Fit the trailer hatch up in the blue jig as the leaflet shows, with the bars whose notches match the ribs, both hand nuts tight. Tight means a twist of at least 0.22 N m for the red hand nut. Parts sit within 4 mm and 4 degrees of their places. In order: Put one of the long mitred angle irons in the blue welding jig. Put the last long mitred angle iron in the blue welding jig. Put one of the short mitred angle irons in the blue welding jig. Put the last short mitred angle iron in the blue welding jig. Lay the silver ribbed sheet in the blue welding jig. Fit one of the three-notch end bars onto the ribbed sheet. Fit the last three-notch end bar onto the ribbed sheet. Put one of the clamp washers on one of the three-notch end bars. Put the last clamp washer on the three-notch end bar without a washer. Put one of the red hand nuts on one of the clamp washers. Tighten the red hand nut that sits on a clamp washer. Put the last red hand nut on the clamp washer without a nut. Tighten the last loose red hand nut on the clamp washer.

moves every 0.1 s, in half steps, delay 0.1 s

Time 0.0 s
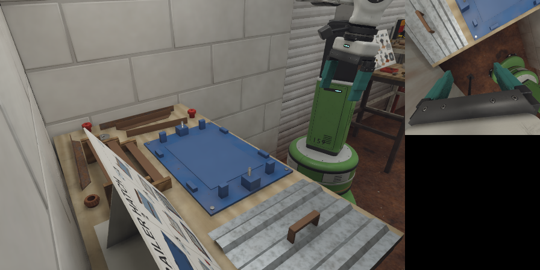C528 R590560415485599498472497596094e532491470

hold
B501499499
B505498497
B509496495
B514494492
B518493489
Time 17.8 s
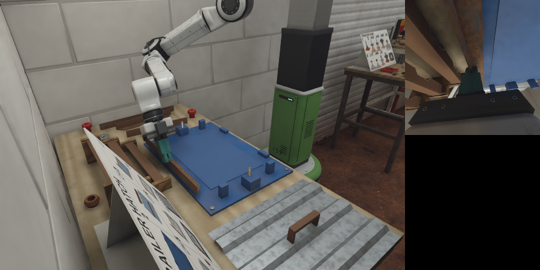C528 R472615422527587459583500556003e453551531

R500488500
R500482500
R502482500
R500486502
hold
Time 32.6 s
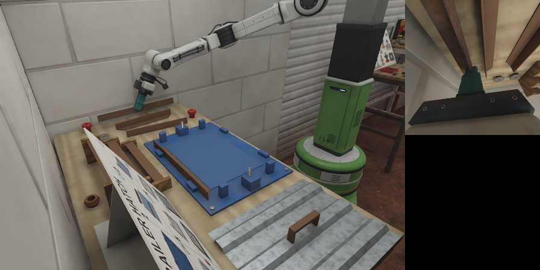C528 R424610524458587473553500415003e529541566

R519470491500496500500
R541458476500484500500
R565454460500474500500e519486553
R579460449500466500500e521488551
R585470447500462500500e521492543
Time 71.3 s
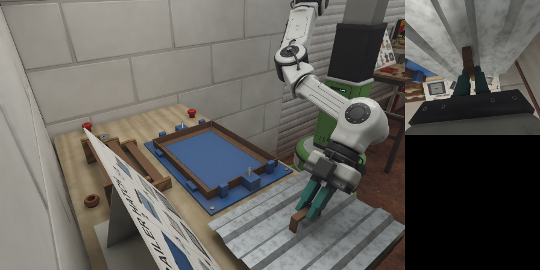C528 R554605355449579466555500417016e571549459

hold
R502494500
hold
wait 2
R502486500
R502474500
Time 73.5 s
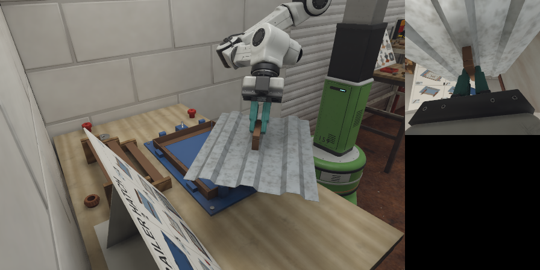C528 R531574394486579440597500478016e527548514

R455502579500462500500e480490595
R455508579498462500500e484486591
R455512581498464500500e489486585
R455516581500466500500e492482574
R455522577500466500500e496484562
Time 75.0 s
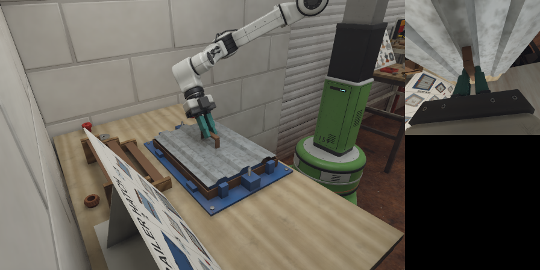C528 R507603439534579449583500555016e526549546

hold
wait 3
R502496500
R502498500500500498500
R500506500
R500512502
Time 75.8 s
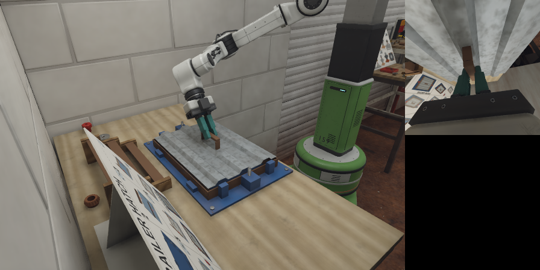C528 R507604439534579449583500555016e526549545

R502518502
R500522502
R498522500
R500516500
R500508502
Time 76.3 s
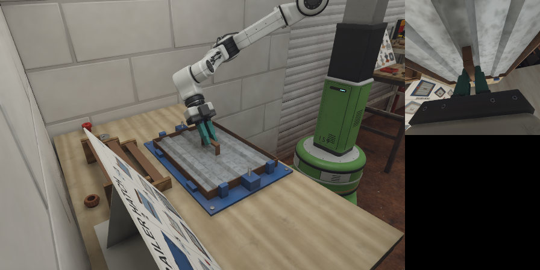C528 R507610439534579449583500555016e528552544

R500502502
R500498502
hold
hold
R500500500500500500515
R500500500500500500512
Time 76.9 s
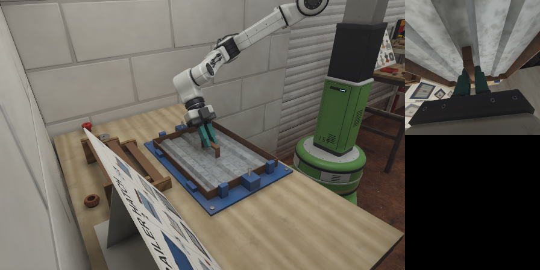C528 R507612439534579449583500555016e528553544

hold
hold
hold
hold
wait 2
R502488500
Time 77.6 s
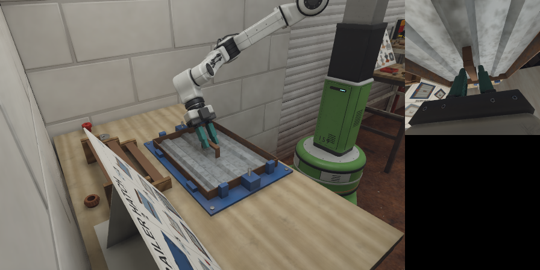C528 R507612439534579449583500555028e528553544

R502474500
R500456500e487478509
R500446500e485472511
R500452500e490476507
R500466500
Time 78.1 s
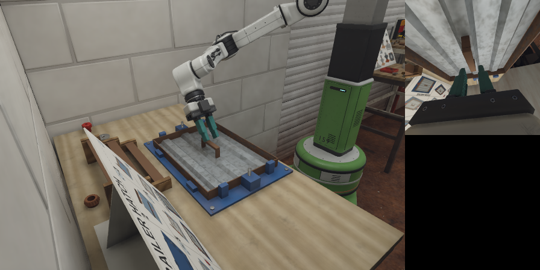C528 R507602439534579449583500555028e526548546

R500484500
hold
hold
hold
B501500500
B505500500
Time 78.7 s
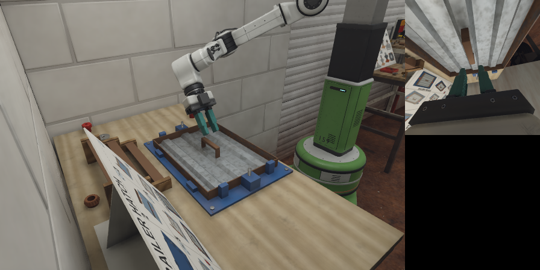C528 R507599439534579449583500555028e525547546

B510500500
R500500500 B516500500
B521500500
B525500500
B529500500
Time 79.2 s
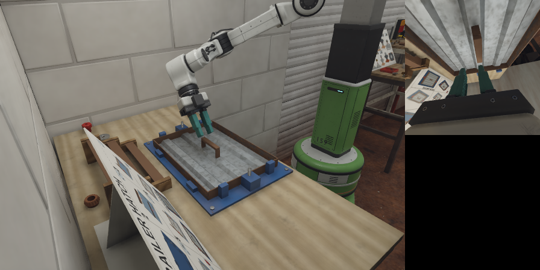C528 R500599435534579449583500555028e517547541

B533500500
B535500500
B536499500
B536499500
B536500500
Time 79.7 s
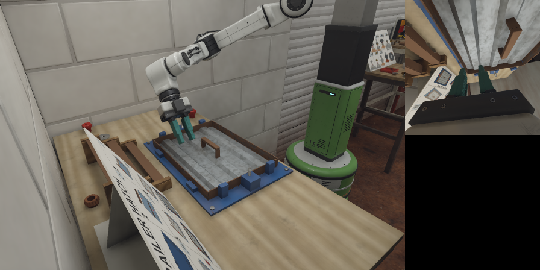C528 R484599424534579449583500555028e501547530

B534500500
B532500500
B529500500
B525500500
B520500500
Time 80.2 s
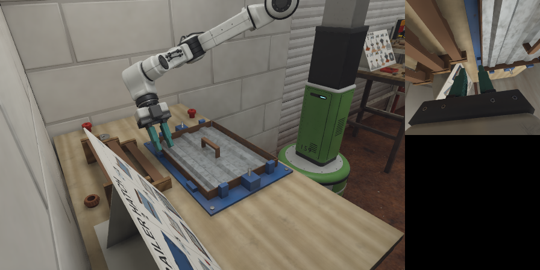C528 R470599415534579449583500555028e487547521

B515500499
B509500500
B504500500
hold
hold
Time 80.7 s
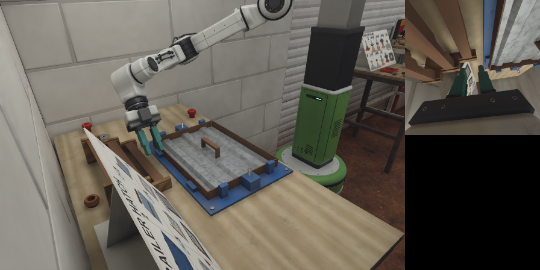C528 R465599412534579449583500555028e483547519

hold
R496488500
R486476497502500502516
R463466490504500504500
R439466482506500504500
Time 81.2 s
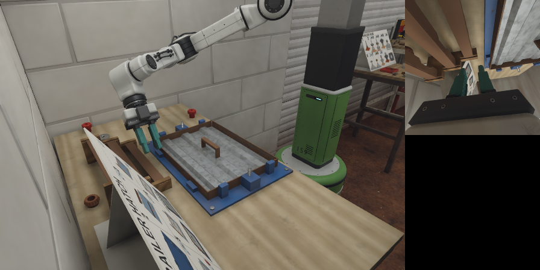C528 R462596411533580450583500555028e481544516

R423474479508500504500
R417482477510500505500e480452427
R413490477510500507500e485452417
R413496477508500506500e494458407
R425508479506502506500
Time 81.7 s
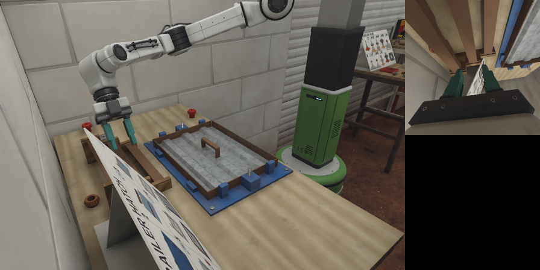C528 R441591406530585456583499556044e477532496

R441518484506502504500
R466522492
R490520497
R498512502500500502500
hold
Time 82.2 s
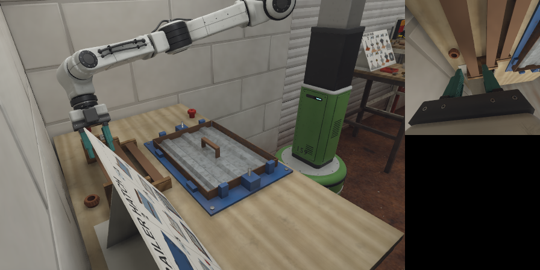C528 R431595403528586458583499555044e479530482

hold
hold
hold
R500508500
R500516498500500502500
R502528498
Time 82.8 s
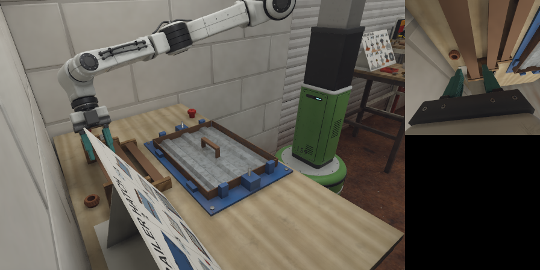C528 R430597403527587458583500555044e479531482

R500536500
R500532500
R500522500
hold
R500502500
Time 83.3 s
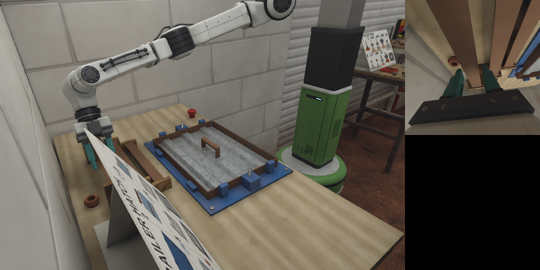C528 R430604403527587458583500555044e481534478

hold
R500500500500500500460
R502500500500500500460
R502498500500500500460
hold
R500500500500500500464
R500500500
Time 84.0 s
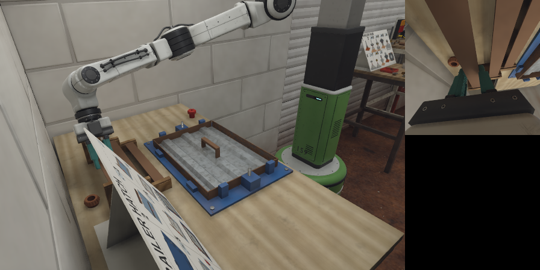C528 R430604403527587458583500555030e481534479

hold
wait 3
R500492500
R500480500
R500462500
R500452500e489478523
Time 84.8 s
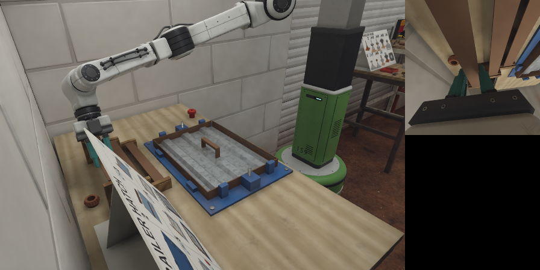C528 R430600403527587458583500555030e480533481

R500458502e489478519
R500470502e493484514
R500484500
hold
hold
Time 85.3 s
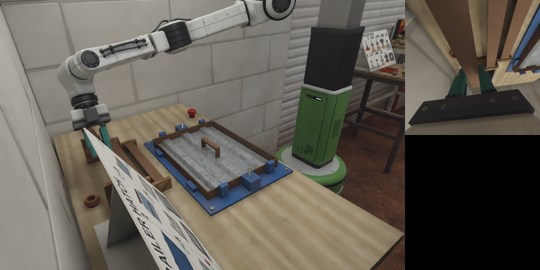C528 R430594403527587458583501555030e479530484

hold
hold
R504484506500502502500
R509470515500506502500
R514464529500516502500
R524466537500526500500
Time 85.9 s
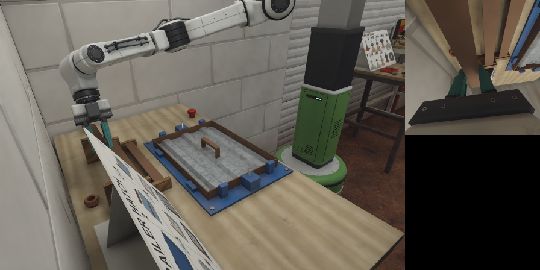C528 R432590406523587457587502550030e477530494

R531472548500532500500
R537478552500534500500e505510613
R539482552500536500500e512510605
R539486554500536500500e518512595
R537490554500536500500e523514588
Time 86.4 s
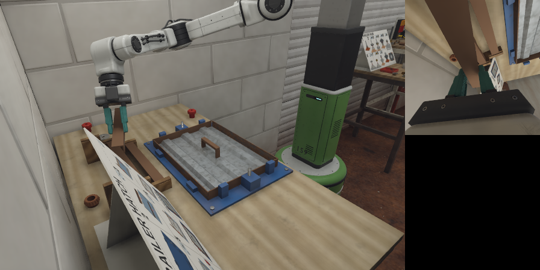C528 R442584419507587451598503519030e479534523

R537492554500536502500e527518582
R539496556500536502500e531522576
R537498556500536500500e536526568
R537500558500536500500e538528560
R537504558500536500500e541532557
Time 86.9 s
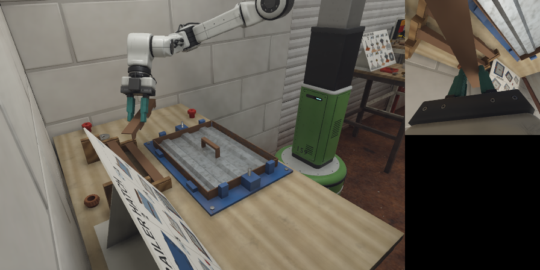C528 R452584435489587451599504485030e488540543

R537506556500536500500e543534551
R537508556502536500500e545536545
R537510558502536502500e548536541
R537514558502536502500
R537518558502536500500
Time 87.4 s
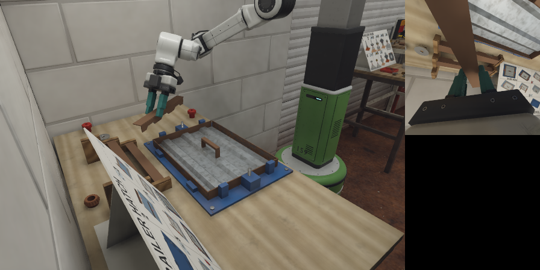C528 R461586450471586458588506452030e502551556

R535520556502536500500
R533526556502536500500
R533532554502536500500
R531540550502536500500
R527548544502536500500
